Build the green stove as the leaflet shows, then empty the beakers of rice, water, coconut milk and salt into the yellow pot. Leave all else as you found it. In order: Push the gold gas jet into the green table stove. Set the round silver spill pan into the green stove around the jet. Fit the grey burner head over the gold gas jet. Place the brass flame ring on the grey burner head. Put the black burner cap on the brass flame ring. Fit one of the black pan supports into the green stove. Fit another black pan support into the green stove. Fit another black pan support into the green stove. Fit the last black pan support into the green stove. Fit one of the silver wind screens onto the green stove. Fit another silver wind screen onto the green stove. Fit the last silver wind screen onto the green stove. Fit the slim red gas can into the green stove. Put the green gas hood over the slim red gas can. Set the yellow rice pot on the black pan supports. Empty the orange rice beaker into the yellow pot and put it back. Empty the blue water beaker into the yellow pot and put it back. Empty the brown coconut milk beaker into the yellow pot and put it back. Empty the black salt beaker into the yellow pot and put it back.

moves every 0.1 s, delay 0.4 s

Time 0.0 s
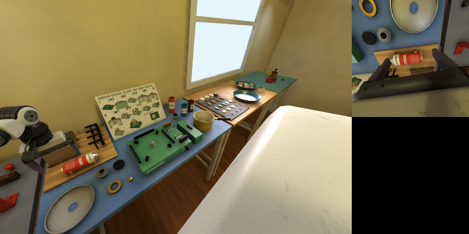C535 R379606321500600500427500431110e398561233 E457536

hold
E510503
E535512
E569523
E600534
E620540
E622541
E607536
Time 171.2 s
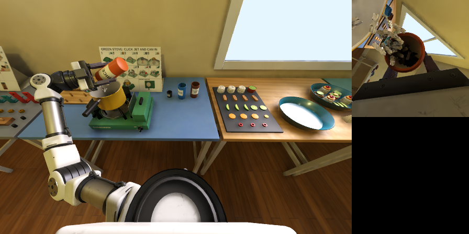C550 R429561368590499543467434568058e415601271 E500550

R492491501498500486500
R495495501499500491500
hold
hold
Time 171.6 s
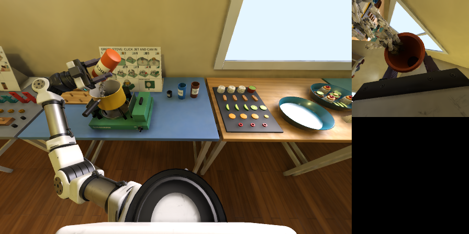C550 R426555369589482543455443569057e416603273 E500550

hold
R500500500
hold
hold
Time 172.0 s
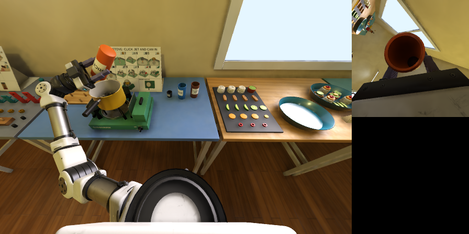C550 R424554369586474543450449570057e418606273 E500550

R504503499501500506500
R508508499502500514500
R514520498502500524500
R518534498503500533500
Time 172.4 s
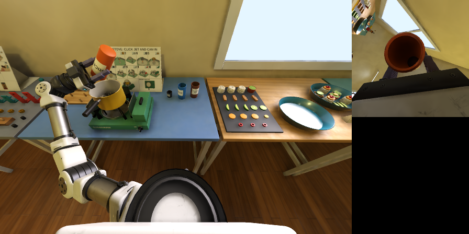C550 R424554369586474543450449570057e418606273 E500550

R519539498504500540500
R518537498504500543500
R514528498504500544500
R510519498504500544500e491471489
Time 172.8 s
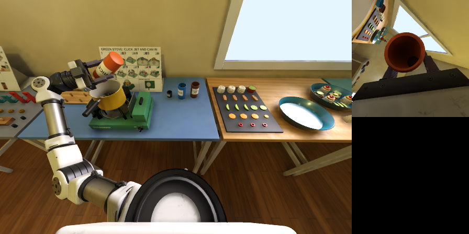C550 R429560368590495543464436568057e416602272 E500550

R507514499504500544500
R504513499504500544500
R503511499504500544500
R502509499505500544500
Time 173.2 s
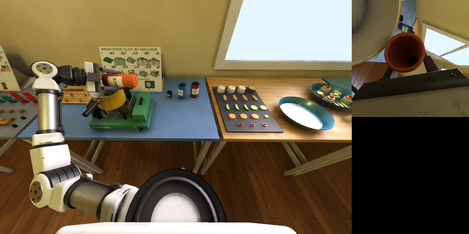C550 R436574368577546544510423563057e412594267 E500550

R502508500505500544500
R502507500504500543500
R510504511503503532500
R520502526502507516500
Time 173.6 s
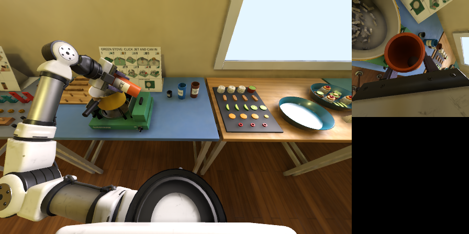C550 R438579368534581548555442559057e409580262 E500550

R529501541502510507500
R536500550502513505500
R540500554502514506500
R542501555502514506500
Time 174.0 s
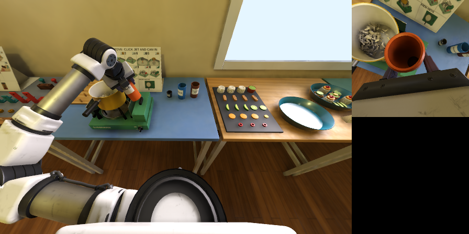C550 R440582371490585552580475555057e409565262 E500550

R541505555502514506500
R541509554503515505500
R540516553504515505500
R539523552504515505500
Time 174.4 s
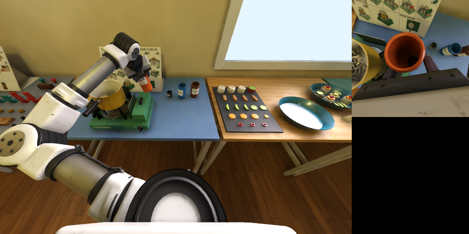C550 R455582392493583556590481539057e415561281 E500550

R537530550504515505500
R536535547504515505500
R534540544505515505500
R532543542505515505500
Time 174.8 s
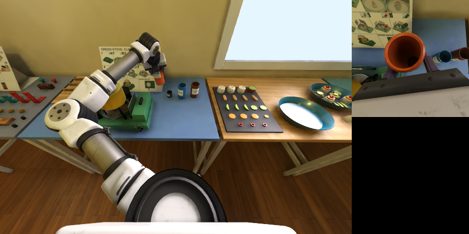C550 R472587414499580560598488518057e427561302 E500550

R529542538504513504500
R525536533504511503500
R516529521503507502500
R506522508
